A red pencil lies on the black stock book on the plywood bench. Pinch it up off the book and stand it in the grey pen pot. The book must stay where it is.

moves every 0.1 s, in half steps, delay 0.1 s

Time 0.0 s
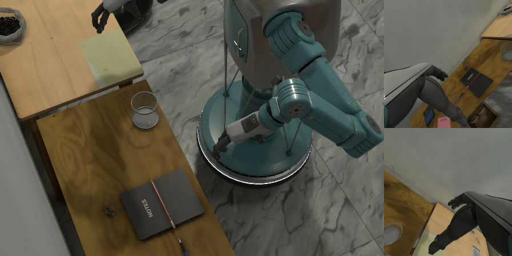C560 R460845531500600500404500471096t515488623i521606624m504606625e472803610 L539848438500600500596500529096t515512623i521394624m504394625e615848447

hold
R500506500 L500506500e490512497
R498522500e492524497 L498520500e473542492
R496542499e483544496 L496538499e460570489
R496554499500500498500e481554494 L496552499500500498500e458582491
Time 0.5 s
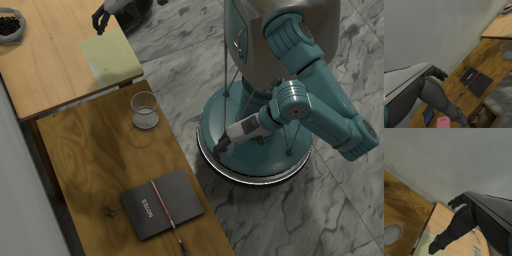C560 R460848531500600500404500471096t515488623i521606624m504606625e471805610 L539851438500600500596500529096t515512623i521394624m504394625e613852446

R498554498e481552496 L498556498e461582495
R500546502e483548494 L502548500e465572495
R500540500e483546494 L502542500e465568493
R502532500e485542494 L502534502e460562489
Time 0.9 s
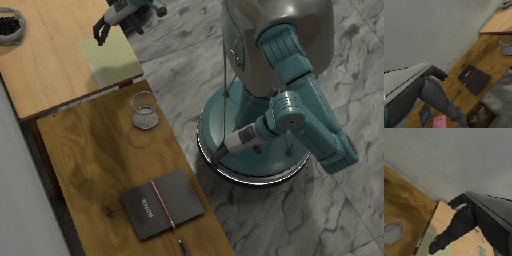C560 R460859530501600500404500471096t515488623i521606624m504606625e467817609 L539862437501600500596500529096t515512623i521394624m504394625e605869445

R506518501e489530493 L502520502500500502500e464546489
R504504501500500502500 L502504502e483520494
Le496502499
hold
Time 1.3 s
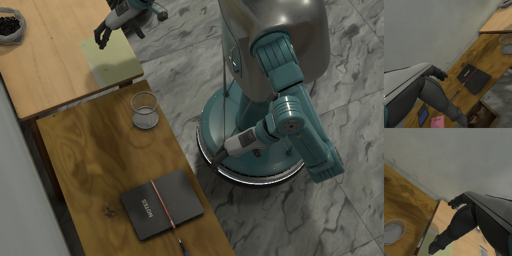C560 R460862530500600500404500471096t515488623i521606624m504606625e465823608 L539865438499600500596501529096t515512623i521394624m504394625e598879443

hold
hold
Lm500501500
Li498500500m500515500
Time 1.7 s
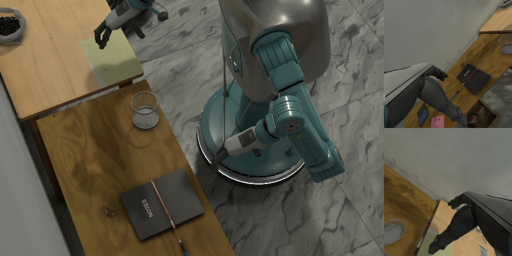C560 R460862530500600500404500471096t515488623i521606624m504606625e465823608 L539865438500600500596500529096t515512623i521394624m504394625e598878443

R500500500 Li496500500m500547485
Li495500500m501556465
Li496500500m502544453
Lm502520462
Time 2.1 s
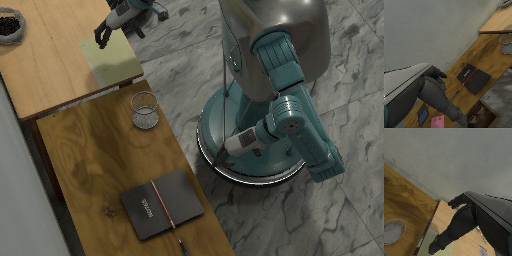C560 R460862531500600500404500471096t515488623i521606624m504606625e465823608 L539865438500600500596500529077t515512623i517395624m505445603e598878443

Lm501506481
Lm501501493
Lm500500498
L492504501t500495501i500510501
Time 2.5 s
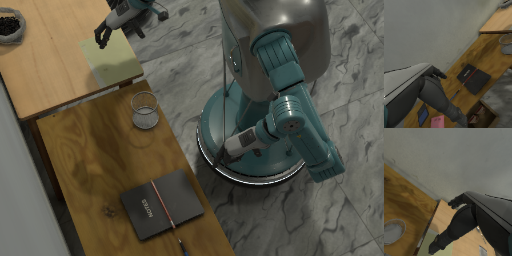C560 R460862531500600500404500471096t515488623i521606624m504606625e465823608 L539865438500600500596500529072t515512623i516395624m506456575e598878443

L474512503500498500500t500489502i500516501e506494501
L453524508t500489501i500516497e506490499
L435534513500496500500t500489499i500513489
L423542514500494500500t500490495i500512483
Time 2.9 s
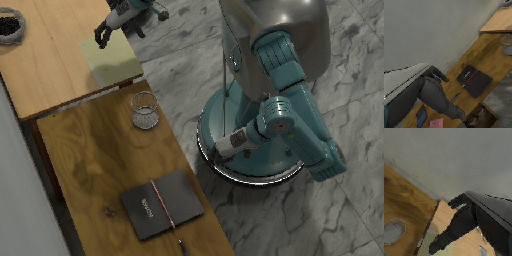C560 R460862531500600500404500471096t515488623i521606624m504606625e465822608 L532869439500600500595500530052t515502625i516412623m506456574e599877443

L415548515500494500500t500489488i501510486
L413554516500494502500t500488484i501510493
L413560516500494502500t500490486i501510498
L415566515500494502500t501488492i501512500
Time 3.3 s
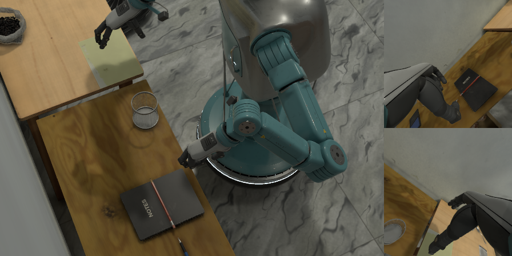C560 R460862531500600500404500471096t515488623i521606624m504606625e465822608 L514879442501600500594499535031t516487612i517426608m506456574e597872440

L419570513t501489497i500505500
L427576512500496502500t502490499i501505500
L433582511500494502500t501491500
L439586510498492502500t500496500i500501499
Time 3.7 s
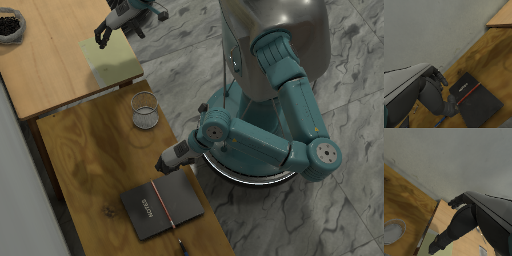C560 R460862531500600500404500471096t515488623i521606624m504606625e465822608 L498895445501600500592499538014t517475607i517434608m506456574e591862436

L447592509498494502500t500500499i501507498m500500499
L459594508500494502500t500503500i500501500m500500501
Re498500500 L468592504500494502500t501498500m500500501e434460493
L478582503t501493498i501504498m500500499
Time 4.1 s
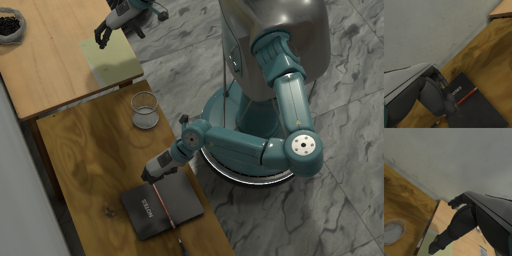C560 R460862531500600500404500471096t515488623i521606624m504606625e465822608 L488914446501600500591499542011t517473606i518438607m506456574e579848433

L488568502500498502500t500499500i500499500m500500499
L494548501t500499500m500500499
L498532502m500500501
L500518500
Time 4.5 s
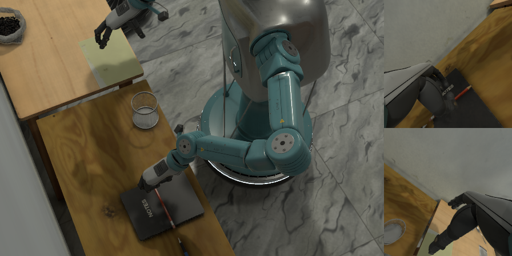C560 R460862531500600500404500471096t515488623i521606624m504606625e465823608 L486927447500600500590500544008t518470606i518437607m506456573e569845432

L500510500
L500506500
hold
hold
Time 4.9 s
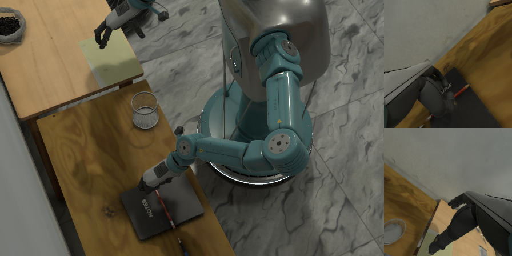C560 R460862531500600500404500471096t515488623i521606624m504606625e465823608 L486929447500600500590500544008t518469606i518436607m506456574e567845432

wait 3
L500512500
L500526500
L500534500
L500534502
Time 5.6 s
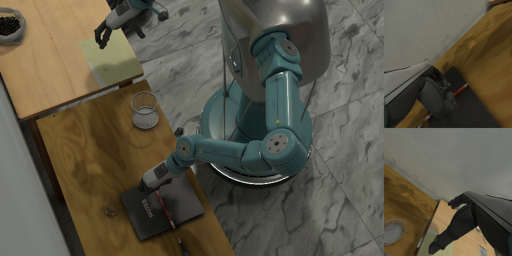C560 R460862531500600500404500471096t515488623i521606624m504606625e465823608 L486931447500600500590500544008t518469606i518436607m506456574e566846432

L500528502
L500522500
L500518500e484498502
L500512500e486492502
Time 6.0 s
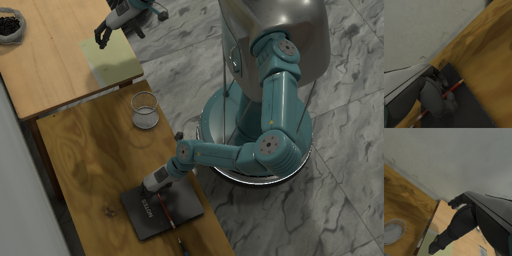C560 R460862531500600500404500471096t515488623i521606624m504606625e465823608 L486937447500600500590500544008t518469606i518436607m506456574e562847432

L500506500
hold
hold
Lt500497500i500502501
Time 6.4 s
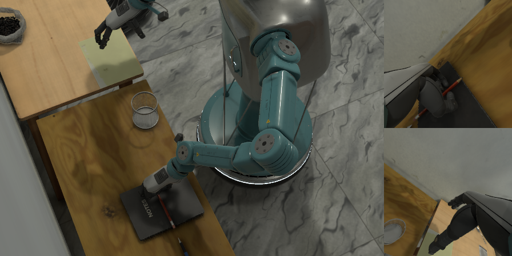C560 R460862531500600500404500471096t515488623i521606624m504606625e465822609 L486939447500600500590500544008t518469606i518436607m506456574e560846433

Lt500495500i500504501
hold
Li500505500
Li501505500
Lt500499500i501505500
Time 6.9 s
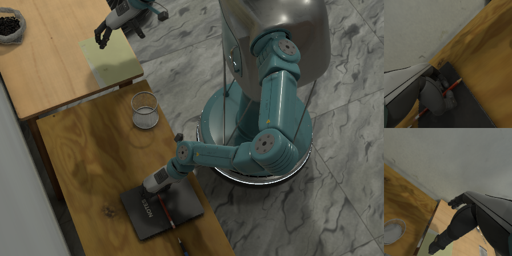C560 R460862531500600500404500471096t515488623i521606624m504606625e465822609 L485939447500600500590500544001t518465606i518440608m506456574e560846433

Lt500498500i501505500
Lt500498500i500505500
Lt500499500i500502500
Lt500500499i500501499m500500499
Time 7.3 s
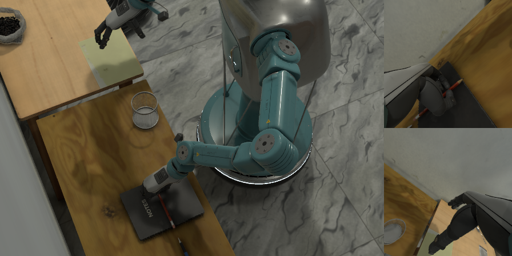C560 R460862531500600500404500471096t515488623i521606624m504606625e465822609 L485939447500600500590500544000t518464607i519445608m506456574e560846433

Lt500499498i500501498m500500497
Lt500497498i500503498
Li500503499m500500497
Lm500500497
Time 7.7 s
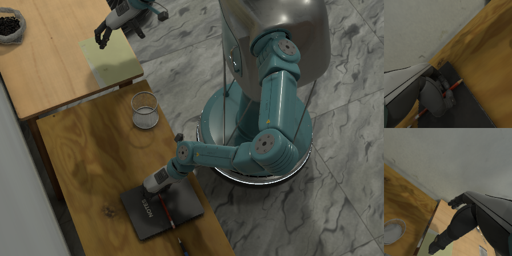C560 R460862531500600500404500471096t515488623i521606624m504606625e465822609 L486939447500600500590500544000t518464606i519446607m506456572e560846433

Lm500500497
L500500500m500500497
L500494500m500500497
L500486500
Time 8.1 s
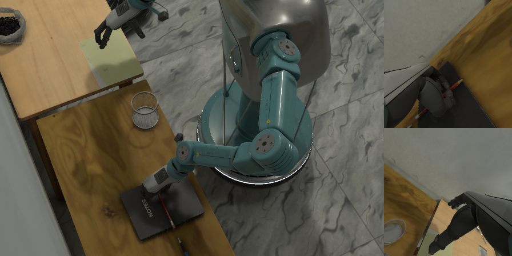C560 R460862531500600500404500471096t515488623i521606624m504606625e465822609 L486939447500600500590500544000t517463606i519446607m506456569e560846433

L500480500
L500480500
L500480500
L500480500
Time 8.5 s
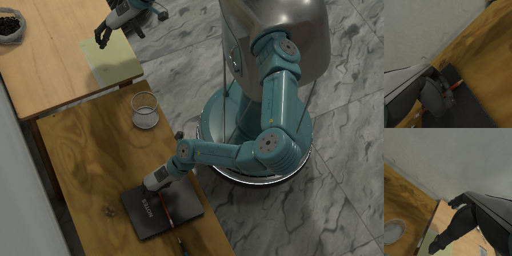C560 R460862531500600500404500471096t515488623i521606624m504606625e465822609 L486936447500600500590500544000t517463606i519446608m506456567e562845433

L500488500
hold
hold
L499484506506502501500
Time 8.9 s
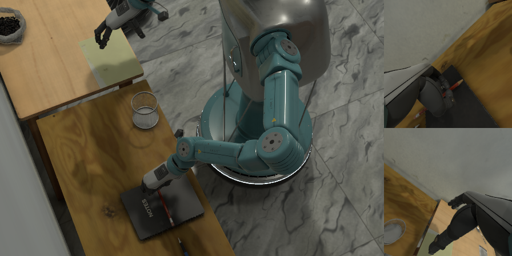C560 R460862531500600500404500471096t515488623i521606624m504606625e465822609 L486933447500600500590500544000t517463606i519446608m506456567e564844433

L498466512515502504500
L497450521521504507500
L496440529527504508500
L495430539532506510500
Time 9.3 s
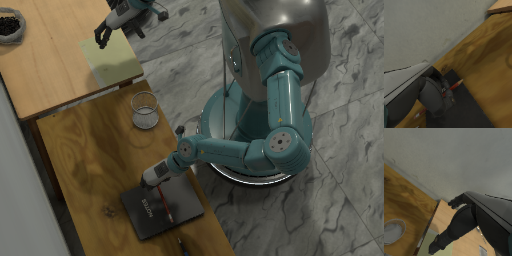C560 R460862531500600500404500471096t515488623i521606624m504606625e465822609 L485927450497600509591499542000t517463606i519446608m506456567e569844433

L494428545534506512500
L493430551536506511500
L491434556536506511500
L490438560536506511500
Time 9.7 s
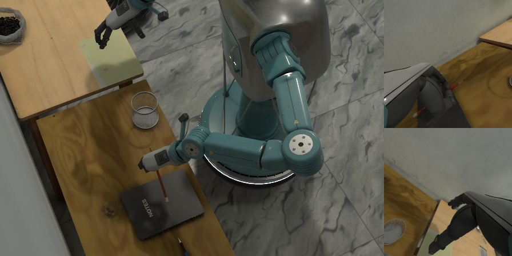C560 R460862531500600500404500471096t515488623i521606624m504606625e465822609 L484912460490594533592497538000t517463606i519446608m506456567e579848433

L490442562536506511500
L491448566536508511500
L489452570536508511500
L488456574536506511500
